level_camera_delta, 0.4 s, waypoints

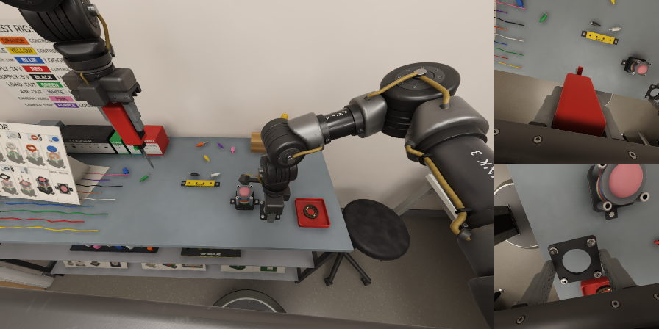R 73 554 282, 0 100 0, 3 0 100, 64. L -279 274 354, -1 100 -1, 100 1 -4, 42. Base. Camera 1521, 0 76 65, 100 0 0

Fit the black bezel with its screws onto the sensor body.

R436484565500499500495 L499499500500501500490
